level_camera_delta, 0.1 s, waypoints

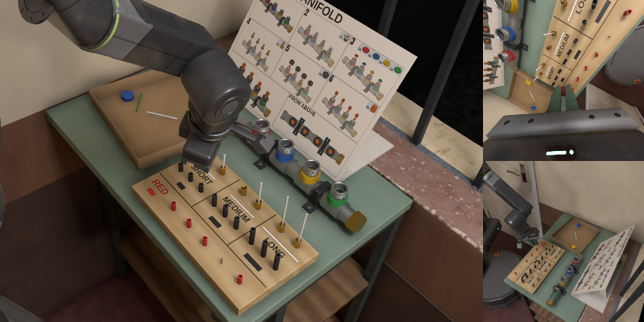R -20 683 661, -8 95 30, -33 26 -91, 8. Base. Camera 855, 5 72 70, 100 -7 0

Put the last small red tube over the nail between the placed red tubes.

R530525429510521536492 B500501499
